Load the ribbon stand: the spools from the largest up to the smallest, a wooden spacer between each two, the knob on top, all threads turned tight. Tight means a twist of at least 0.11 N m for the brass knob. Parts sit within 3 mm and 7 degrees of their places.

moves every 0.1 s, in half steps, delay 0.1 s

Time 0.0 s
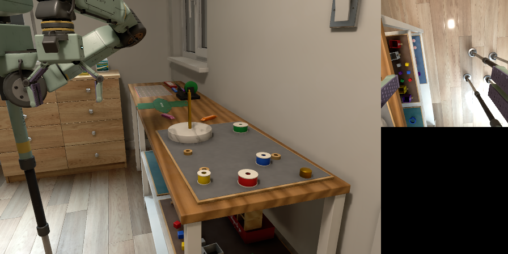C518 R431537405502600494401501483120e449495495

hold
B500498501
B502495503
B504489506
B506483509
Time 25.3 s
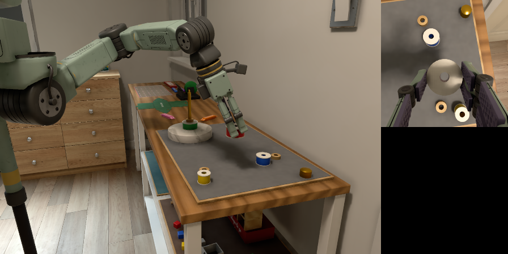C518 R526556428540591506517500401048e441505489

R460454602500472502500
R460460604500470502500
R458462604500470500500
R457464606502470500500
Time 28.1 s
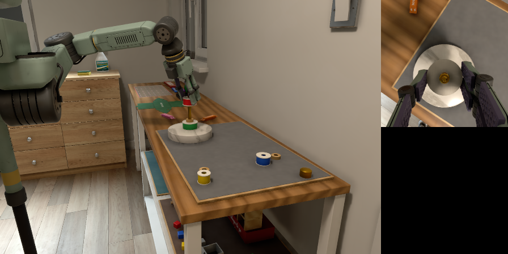C518 R498556499526592530575500434048e393511496

R500560500
R498542500
R500524500500500500514
R500510500
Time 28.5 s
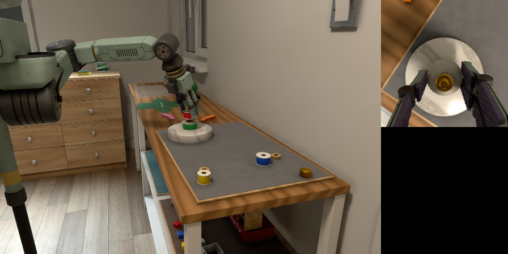C518 R497567499527592530575500434048e393516498

R500502500
hold
hold
hold
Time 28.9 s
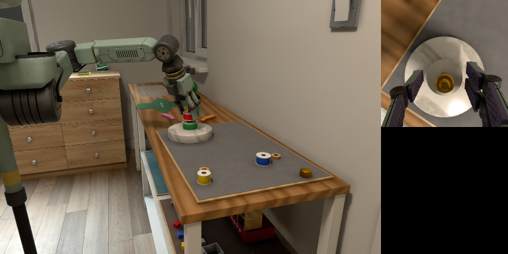C518 R497567499526592530575500434062e393517498

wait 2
R500480500
R500456500500500500482
R500426500
R500408500
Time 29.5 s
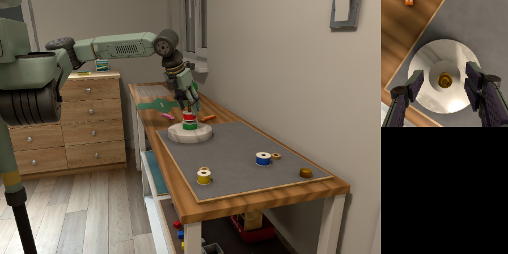C518 R497561499526592530575500434058e393515497

R500396500
R502400498
R507428493
R519454487500502500500
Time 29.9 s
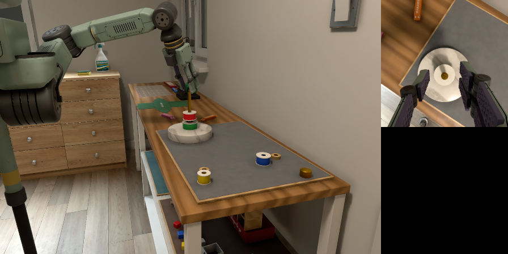C518 R497541499527592530575500434044e394506495

R541486469500504500500
R562506453500506502500
R575524439500508502500
R582530434498508500500
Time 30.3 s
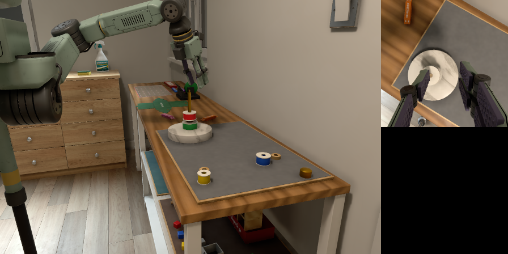C518 R507539491527592529573501431044e402502494

R579536436498508500500
R579538436498508502500
R579540436500508502500
R579540436500508500500
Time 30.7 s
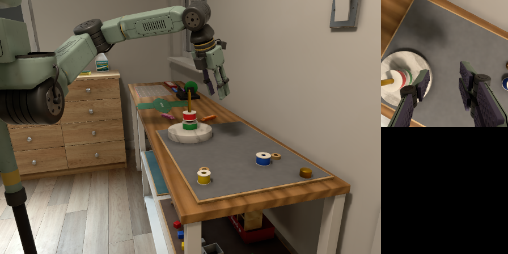C518 R523546478527593526569501427044e420502493

R579542436498508500500
R577542437498508500500
R577546437500508500500e586528476
R575546439500508500500
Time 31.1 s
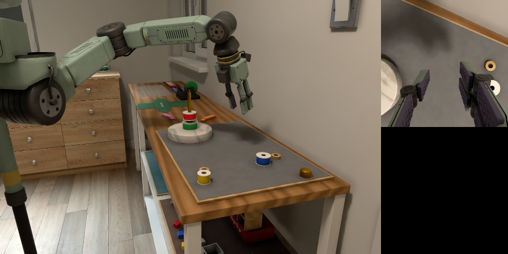C518 R540555465528593524565501424044e439504489

R577550439498508500500
R574552441498508500500
R570558442498508500500
R560558450500506500500
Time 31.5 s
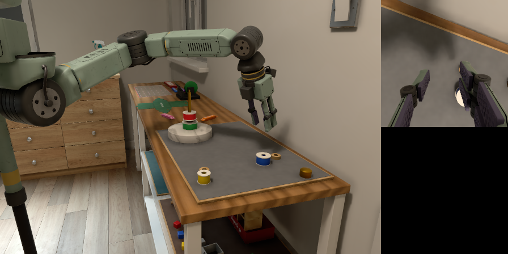C518 R555565453528593522560501420044e456510482

R543554466500504498500
R521542484
R507524497498502498500
R502508498
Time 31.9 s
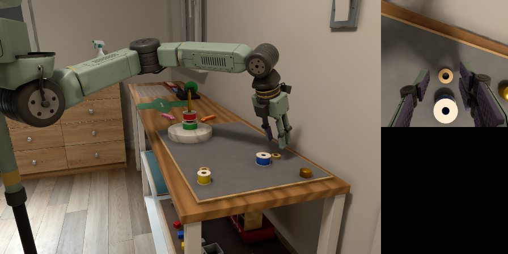C518 R563575446529593522559501419044e466516477

hold
hold
R500514502
R500530502
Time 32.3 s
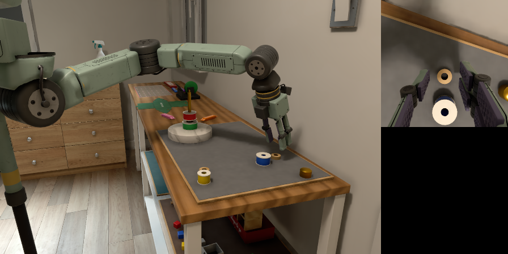C518 R563576446529593521558500418044e466517477

R500540500
R500536498
R500528500
R500516500
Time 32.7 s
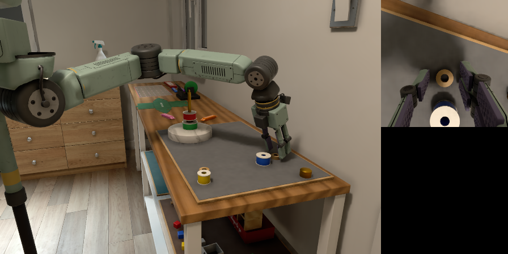C518 R563583446529593521558500419044e466520477

R500506500
hold
R500500500500500500481
hold
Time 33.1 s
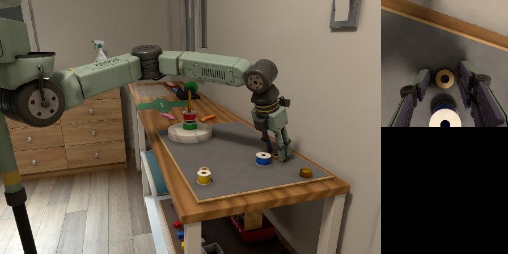C518 R563585446529593521558500419044e466521477

hold
hold
hold
hold
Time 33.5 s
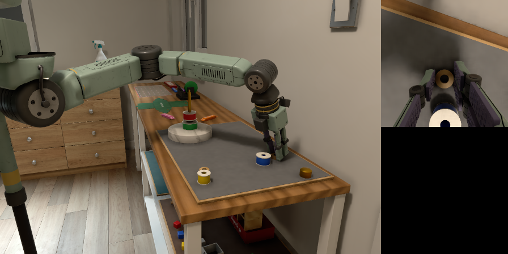C518 R563585446529593521558500419027e466521477

hold
R500500500500500500497
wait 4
R500480500
R500456500
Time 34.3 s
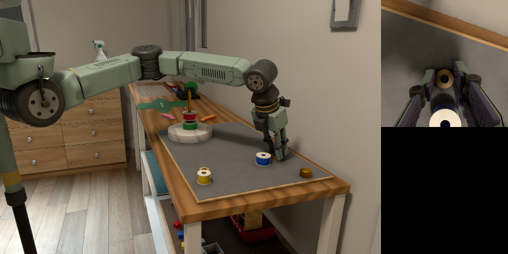C518 R563585446529593521558500419027e466521477

R497426504
R490414510
R471412525500498500500
R452420540500496500500
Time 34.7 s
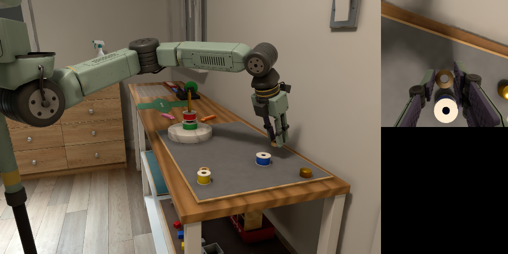C518 R562572447529593521558500418027e465515477

R437432553
R430440560500496500500
R425448563500496502500
R425454561500496502500
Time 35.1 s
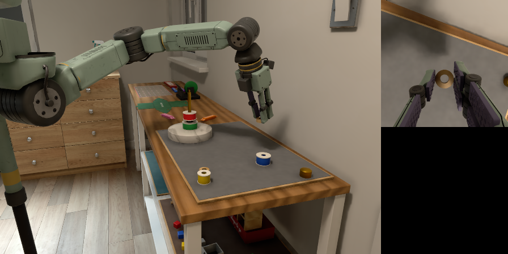C518 R550557457529593522560500420027e452507484

R422456565500496502500
R421460564500496502500
R422464567500494502500
R420464566
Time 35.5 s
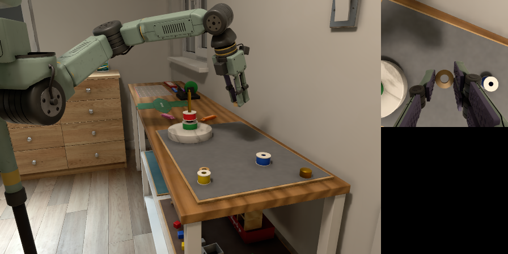C518 R534548470528593522562500421027e434503490

R420466566500496500500e415500518
R420466566500496500500e416504514
R420470568500494502500
R420474568
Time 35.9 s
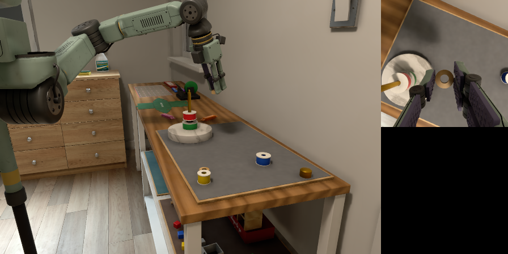C518 R518540483528593523564499423027e416502494

R420480566502496502500
R428490559502496500500
R447506545500496500500
R469518525
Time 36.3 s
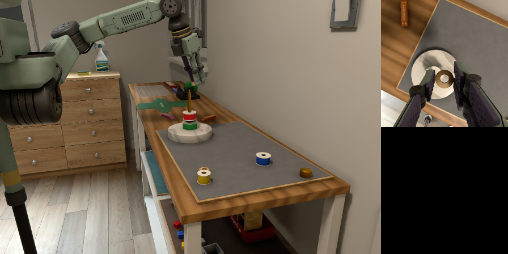C518 R502536496527593524566500425027e399503494

R490516508
hold
R500500500
hold
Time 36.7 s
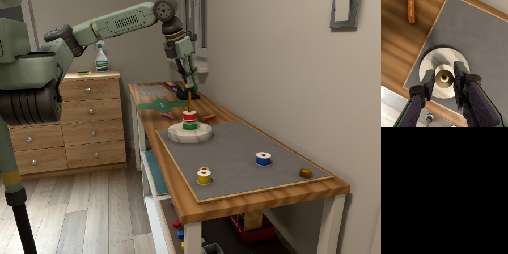C518 R498539499527593524567500426027e395506495

R500502502
R502512500
R502524500
R500534500
R498538502
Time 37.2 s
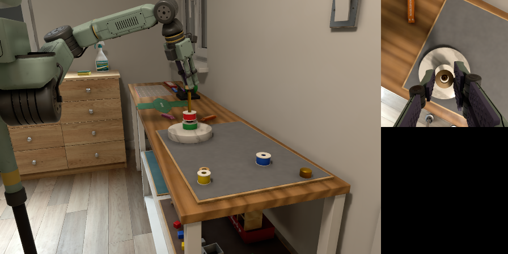C518 R498541500527593524567500426027e395507495

R500552500
R500566500
R500572500
R500564500
